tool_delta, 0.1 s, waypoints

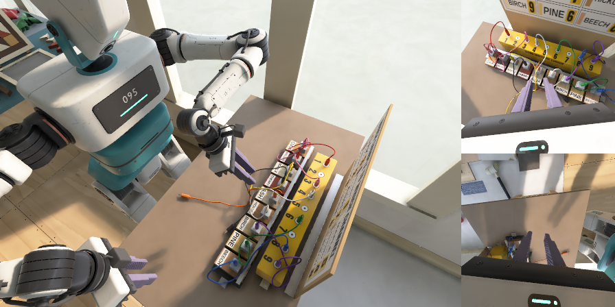R -229 616 114, 19 97 18, -68 0 74, 33. L 32 613 373, 51 86 -3, -5 -1 -100, 30. Base. Camera 788, -3 80 60, 100 4 0

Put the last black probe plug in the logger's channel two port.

R500500501499500499500 L470520490511481478500
